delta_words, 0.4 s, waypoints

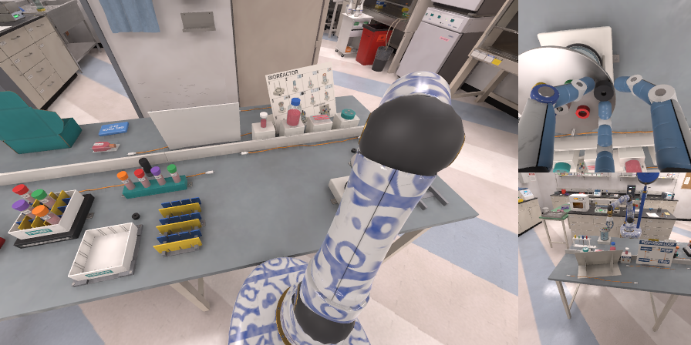R 340 484 448, -1 100 -1, -92 -1 39, 29, tips 0 -23 147, 20 11 146, -19 11 146. Base. Head -12 48. Camera 689, 0 74 67, 100 0 0

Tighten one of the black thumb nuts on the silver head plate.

R left 1 ccw 55 open 1t500500499i501500500m500500500 B500500500
